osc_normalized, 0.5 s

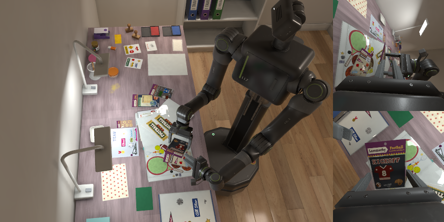R 481 -180 156, 32 19 -93, 27 -96 -10, 101. L 552 -85 220, -17 -92 -35, -35 -27 90, 20. Camera 1161 189 1596, -46 -32 -83, -63 77 5

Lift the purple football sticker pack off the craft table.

[-0.009, -0.001, 0.107, -0.011, -0.128, 0.406, -0.72, 0.000, 0.000, 0.000, 0.000, 0.000, 0.000, 0.63]
